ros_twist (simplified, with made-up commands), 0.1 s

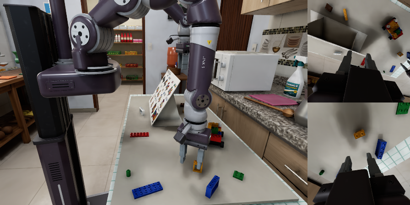R 334 -373 895, 0 0 -100, 71 -71 0, 45. L 493 59 1140, 0 0 -100, -2 -100 0, 40. Base. Camera 87 -761 1262, 27 90 -34, 96 -28 1

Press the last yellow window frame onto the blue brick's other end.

right_twist: {linear: {x: 0.000, y: 0.000, z: 0.000}, angular: {x: 0.00, y: 0.00, z: 0.00}}
right_gripper: {position: 0.045}
left_twist: {linear: {x: 0.000, y: 0.000, z: 0.000}, angular: {x: 0.00, y: 0.00, z: 0.00}}
left_gripper: {position: 0.040}
cmd_vel: {linear: {x: -0.038, y: -0.089}, angular: {z: 0.47}}
